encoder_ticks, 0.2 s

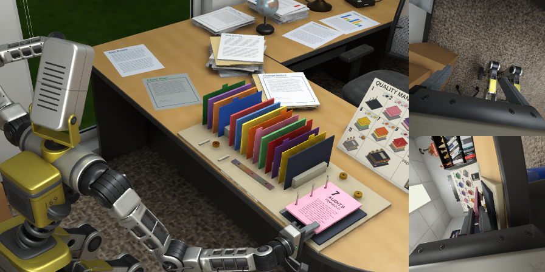R joints 16 32 59 74 76 -54 25, 453 -690 783, 98 -21 0, 0 1 -100, 11. L joints -3 115 29 117 -56 99 -143, 309 331 919, 0 0 -100, 0 -100 0, 110. Torso joints 182. Base. Camera -665 -1153 1972, 62 51 -59, 65 -76 2
2235,2414,2722,2889,2914,1429,2332,11,2018,3358,2376,3378,1416,3178,420,110,182,0,0,2048

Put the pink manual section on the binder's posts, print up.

2234,2409,2725,2879,2922,1431,2314,21,2019,3357,2376,3379,1415,3178,420,110,182,0,0,2048
